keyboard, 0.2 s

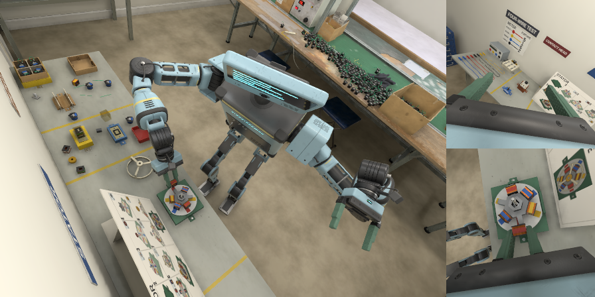R -1 896 451, 30 89 -36, -77 0 -63, 25. L 503 580 184, -43 32 -84, -90 -22 38, 110. Base. Camera 968, 19 79 58, 97 -23 0

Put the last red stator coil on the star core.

R> a3 f11 s2 q3 x25
